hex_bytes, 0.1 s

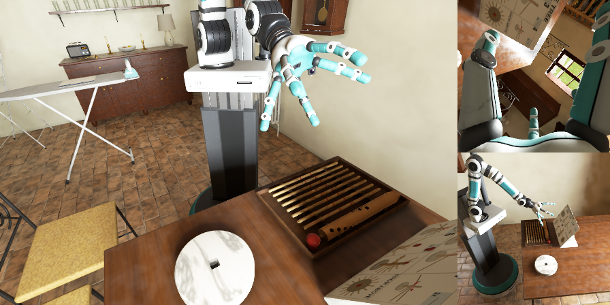R 163 155 406, 33 52 -79, -18 -79 -59, 158, tips 0 -90 147, 113 -37 129, 53 73 147, -53 73 147, -113 -37 129. Base. Camera 589, -4 55 84, 100 7 0

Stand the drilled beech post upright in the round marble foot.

8437C986185E8076DB000800800800800800800800800800800800800800800800800800800
